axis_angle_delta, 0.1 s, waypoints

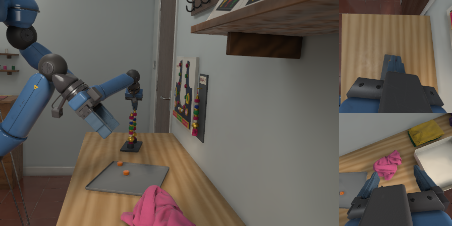R 535 -231 316, 70 0 -71, 0 -100 0, 94. L 475 760 228, 0 57 -82, 100 -1 0, 3. Camera 720 -1113 515, -2 99 -16, 100 3 5

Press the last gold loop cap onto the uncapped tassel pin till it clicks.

right position: 0.0 0.1 0.0
left position: 0.0 0.0 -1.6; rotation: -0.72 0.49 -0.49 0.5; gripper: 0.0
